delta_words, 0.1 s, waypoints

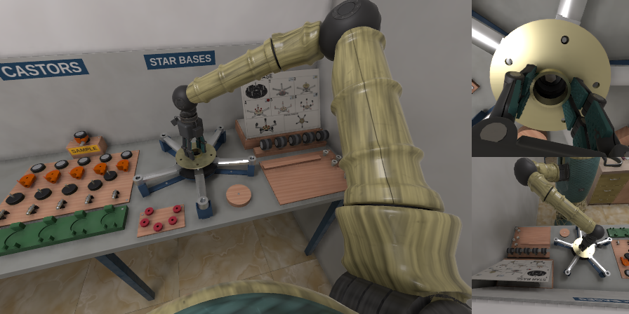R -170 512 616, 0 100 -1, 66 0 75, 51. Base. Head -24 42. Camera 625, 0 66 75, 100 0 0

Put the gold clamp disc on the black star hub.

R down 3 near 1 tipaway 0 close 13 B500500500 E501500
